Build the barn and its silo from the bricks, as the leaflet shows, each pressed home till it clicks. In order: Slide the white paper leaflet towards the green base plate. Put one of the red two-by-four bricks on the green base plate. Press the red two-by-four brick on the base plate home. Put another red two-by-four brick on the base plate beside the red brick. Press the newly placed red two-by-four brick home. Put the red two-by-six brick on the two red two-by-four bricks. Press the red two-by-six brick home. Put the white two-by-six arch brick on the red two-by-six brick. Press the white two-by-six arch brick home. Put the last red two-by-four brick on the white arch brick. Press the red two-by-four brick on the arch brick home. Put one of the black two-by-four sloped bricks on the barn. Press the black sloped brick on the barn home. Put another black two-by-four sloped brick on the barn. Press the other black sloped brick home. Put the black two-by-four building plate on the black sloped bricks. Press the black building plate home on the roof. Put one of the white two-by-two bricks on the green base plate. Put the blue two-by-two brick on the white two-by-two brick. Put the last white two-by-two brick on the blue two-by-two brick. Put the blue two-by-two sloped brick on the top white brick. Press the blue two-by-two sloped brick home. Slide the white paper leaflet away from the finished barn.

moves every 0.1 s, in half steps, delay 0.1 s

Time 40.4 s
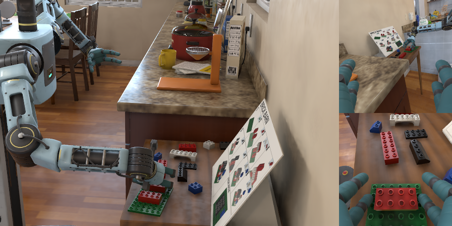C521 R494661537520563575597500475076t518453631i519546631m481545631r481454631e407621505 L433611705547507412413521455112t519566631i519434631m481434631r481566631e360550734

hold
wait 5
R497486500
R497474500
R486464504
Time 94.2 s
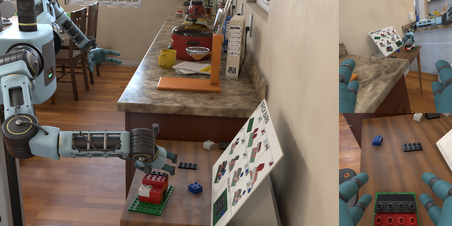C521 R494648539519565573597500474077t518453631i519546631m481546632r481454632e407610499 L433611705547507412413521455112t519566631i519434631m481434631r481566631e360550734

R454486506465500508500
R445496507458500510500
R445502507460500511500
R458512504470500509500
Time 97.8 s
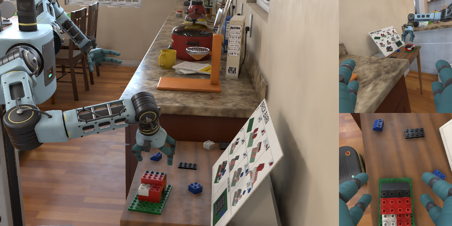C521 R493639537514585551597500475077t518453631i519546631m481547631r481454632e410604498 L433611705547507412413521455112t519566631i519434631m481434631r481566631e360550734

R498460499
hold
hold
hold
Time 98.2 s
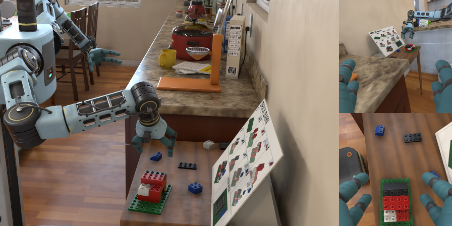C521 R493634537514585551597500475077t518453631i519546631m481547631r481454632e411603497 L433611705547507412413521455112t519566631i519434631m481434631r481566631e360550734

hold
B500500501
B504497509
B510492524
R501500498 B517487542
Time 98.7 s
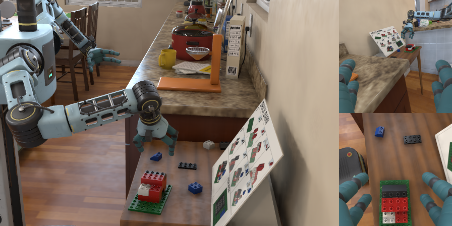C521 R496633540512585551597499478077t518453631i519546631m481547631r481454632e417603498 L431611706549507413414521453112t519566631i519434631m481434631r481566631e359550732

B522483556
B526480565
B527479568
B527480566
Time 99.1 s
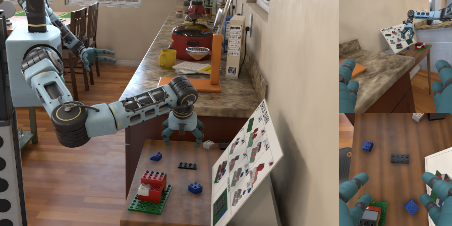C521 R519634557503585553600500495077t518453631i519546631m481547631r481454632e448603502 L426611709564507424424521438112t519566631i519434631m481434631r481566631e349550722

B524482559
B519485547
B512490531
B505496514
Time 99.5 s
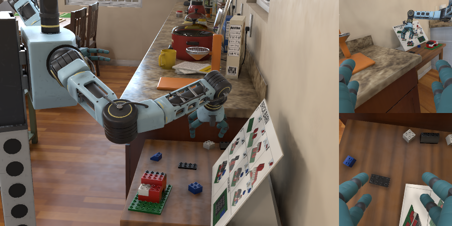C521 R535634574495585552600500510077t518453631i519546631m481547631r481454632e472603508 L421611711574507433434521428112t519566631i519434631m481434631r481566631e343550713

hold
hold
hold
hold
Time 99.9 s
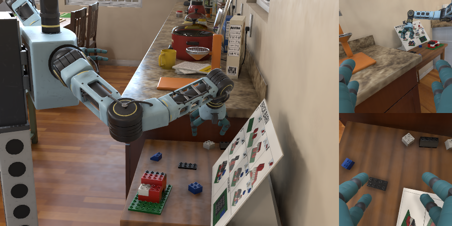C521 R535633575495585552599500510077t518453631i519546631m481547631r481454632e473603509 L420611711575507434434521428112t519566631i519434631m481434631r481566631e343550713

hold
hold
hold
hold
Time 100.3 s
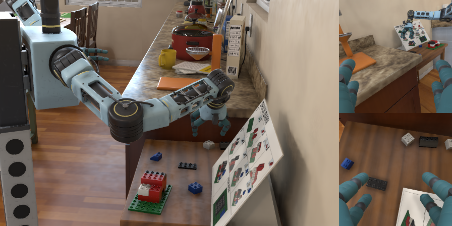C521 R535634574495585552599500510077t518453631i519546631m481547631r481454632e473603509 L420611711575507434434521428112t519566631i519434631m481434631r481566631e343550713

hold
hold
R504502511
R511506524
R526514550497502500500
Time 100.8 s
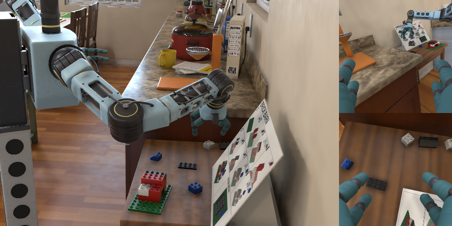C521 R536634576495585552599500510077t518453631i519546631m481547631r481454632e474604510 L420611711575507434434521428112t519566631i519434631m481434631r481566631e343550713

R540520571497504500500
R549526592496504499500
R553530603496506499500
R554534605495506496500
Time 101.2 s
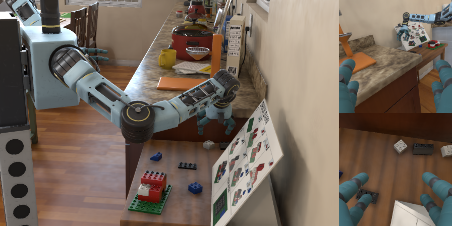C521 R544638589495586551600501508077t518453631i519546631m481547631r481454632e482609523 L421611711575507434434521428112t519566631i519434631m481434631r481566631e343550713

R555540604495506496500
R553546600
R553552597497504497500
R549554592495504496500
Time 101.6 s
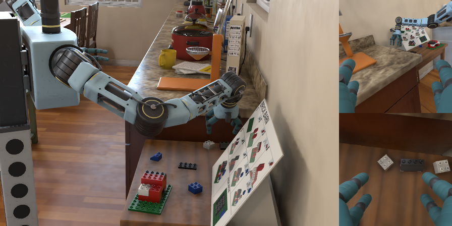C521 R553646606496587549600501506077t518453631i519546631m481547631r481454632e490610541 L420611711575507434434521428112t519566631i519434631m481434631r481566631e343550712

R544552585495506496500
R535540567
R525528549497504497500
R515516525
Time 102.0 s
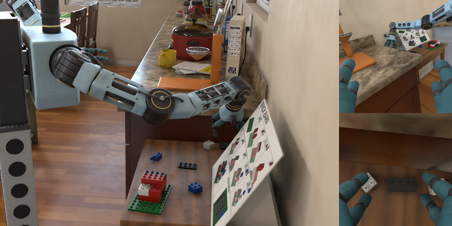C521 R559653618497588547600501504077t518453631i519546631m481547631r481454632e493608556 L420611711575507434434521428112t519566631i519434631m481434631r481566631e343550712

R507508511
hold
hold
hold
R498512499
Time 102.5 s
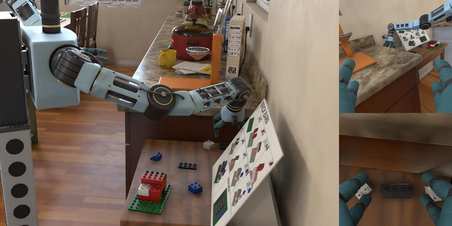C521 R560654620498588547600500503077t518453631i519546631m481547631r481454632e493607559 L420611711575507434434521428112t519566631i519434631m481434631r481566631e343550712

R500526500
R500544500
R500554500501500498500
R498550499
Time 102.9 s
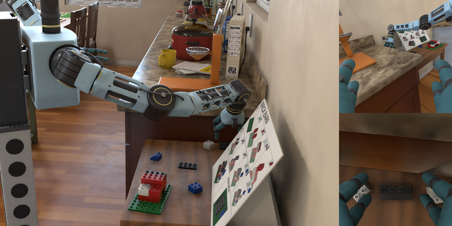C521 R561659620498588547600500503077t518453631i519546631m481547631r481454632e493608561 L420611711575507434434521428112t519566631i519434631m481434631r481566631e343550712

R498536499t500506500i500494500m500494500r500505499
R500520497t500512500i500488500m500487500r500511499
R500510497t500512500i500488500r500511500
Rt500503500i500495500m500494500r500505500
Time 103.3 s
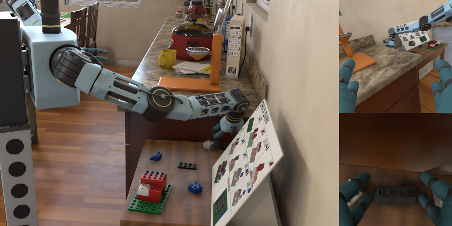C521 R561665620499588547600500503062t518461631i519539631m481539631r481460631e492609562 L420611711575507434434521428112t519566631i519434631m481434631r481566631e343550712

Rt500508499i500485498m500484498r500516498
Rt500516497i500475494m500472494r500528494
Rt500519496i500471492m500467492r500533492
Rt500496501i500508501m500497500r500504500
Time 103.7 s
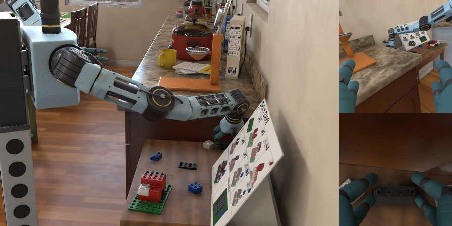C521 R561665620499588547600499503030t519475630i519521629m481536631r481463631e492609562 L420611711575507434434521428112t519566631i519434631m481434631r481566631e343550713

R498498499m500496500r500505500
R498490499r500506500
R498478499m500494500r500508500
R498464499m500493500
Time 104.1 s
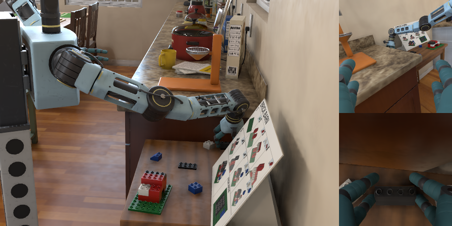C521 R561665620499588547600500503048t518467631i519531631m481538631r481462631e492609562 L420611711575507434434521428112t519566631i519434631m481434631r481566631e343550713

R497456497m500492500r500509500
R498466496m500491500r500510500
Rm500490499
R498492499m500489499r500511499
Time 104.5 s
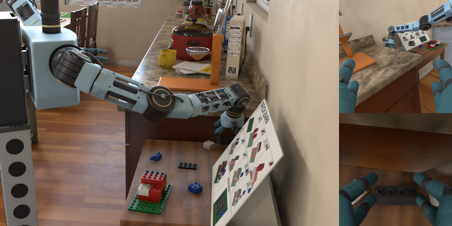C521 R561659620499588547600499503050t518467631i519533631m481538632r481463632e493608560 L420611711575507434434521428112t519566631i519434631m481434631r481566631e343550712

Rm500488499r500512499
Rm500487499
Rm500487498r500513498
Rm500486498r500514498
Rm500485498
R498498496m500484498r500515498
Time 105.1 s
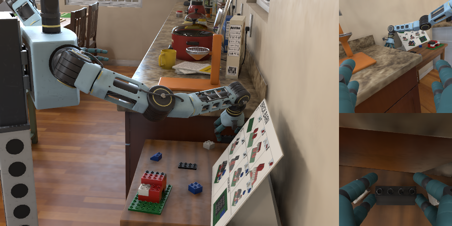C521 R561658620499588547600499503050t518467631i519533631m481538631r481463632e493608560 L420611711575507434434521428112t519566631i519434631m481434631r481566631e343550712

Rr500515497
Rm500483497r500516497
Rm500482497r500517497
Rr500517497
Rm500481497r500518497
Rm500480496r500519496
R494496492
R485494480500502500500m500479496r500520496
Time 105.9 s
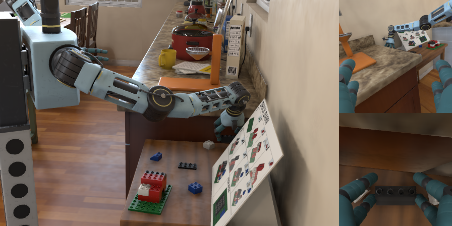C521 R561658620499588547600500503050t518467631i519533631m481537631r481463631e493609559 L420611711575507434434521428112t519566631i519434631m481434631r481566631e343550712

R470490458500504500500m500479496r500521496
R450484431502506501500m500478496r500522496e475530395
R434478410502506501500
R422474396502506501500m500477496r500523496
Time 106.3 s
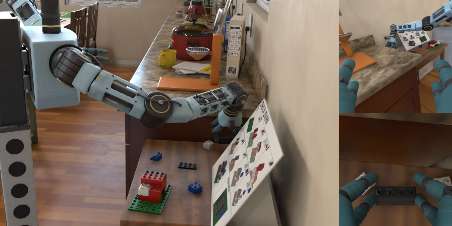C521 R556656613501588547600499501050t518467631i519533631m481537631r481463631e489613544 L420611711575507434434521428112t519566631i519434631m481434631r481566631e343550713

R418474392502506501500m500477495r500524495
R417472389500506503500m500476495
R417472389500506503500r500525495
R417472386500506503500m500475495r500526495
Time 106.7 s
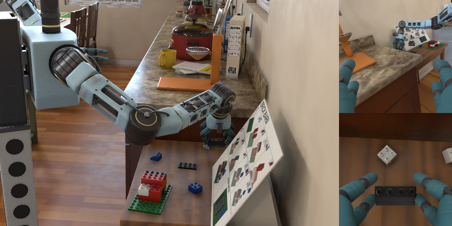C521 R543652595503588547600498496050t518467631i519533631m481537631r481463631e478613522 L420611711575507434434521428112t519566631i519434631m481434631r481566631e343550713

R417474386500506503500
R417474386500508503500m500474494r500527494e421376379
R420476396m500473494r500528494
R424478410e448252440
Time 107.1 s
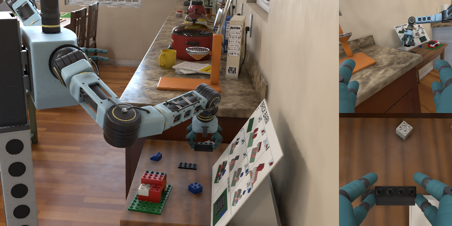C521 R530648576506588548600499491051t518467631i519533631m481537631r481463631e465595501 L420611711575507434434521428112t519566631i519434631m481434631r481566631e343550713

R431482420499502502500m500472494r500529494
R433484412499506502500m500472493
R431486395499510502500m500471493r500530493
R424486384500510503500
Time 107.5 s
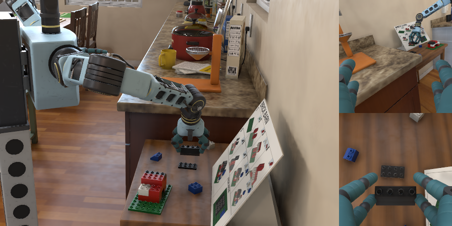C521 R518646563506588547599499489051t518467631i519533631m481537631r481463631e456560498 L420611711575507434434521428112t519566631i519434631m481434631r481566631e343550713

R420488383502510501500m500470493r500531493
R418488385502510501500r500532493
R419490388500508500500m500469492
R420490389499508502500m500468492r500533492e394478497
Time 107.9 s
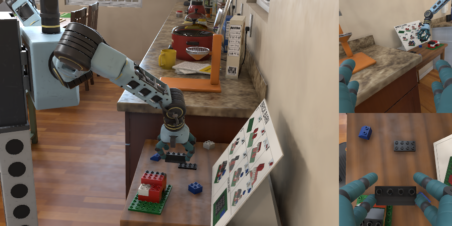C521 R505644544509588547599499483051t518467631i519533631m481537631r481463631e440550498 L420611711575507434434521428112t519566631i519434631m481434631r481566631e343550713

R421492392499506502500e393498493
R430502405499506502500m500467491r500534491e410510494
R442516422500504503500
R462534448500504503500m500466491
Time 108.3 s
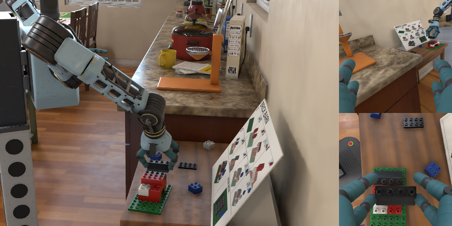C521 R493643528511588546598499479051t518467631i519533631m481537631r481463631e424550497 L420611711575507434434521428112t519566631i519434631m481434631r481566631e343550713

R481546472r500535490
R493546489m500465490
R498536496r500536490
R498522499m500464490
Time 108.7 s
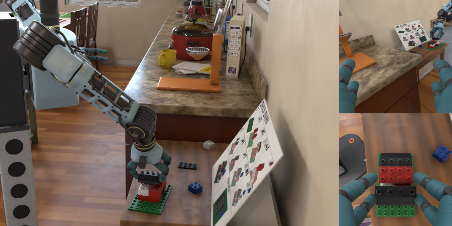C521 R489650523510588547598500478051t518467631i519533631m481537631r481463631e425553496 L420611711575507434434521428112t519566631i519434631m481434631r481566631e343550713

Rm500464489r500537489
Rm500463489
Rr500538488
Rm500462489
Rm500462488r500539488
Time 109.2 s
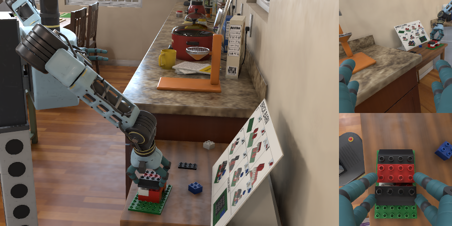C521 R489652523510588546598500478051t518467631i519533631m481537631r481463631e425553495 L420611711575507434434521428112t519566631i519434631m481434631r481566631e343550713

Rm500461488r500539487
Rr500540487
R500500500m500460487
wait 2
R502502504m500459486r500541486
R502502507
R502504507m500458486
R502502507r500542486
R502502504
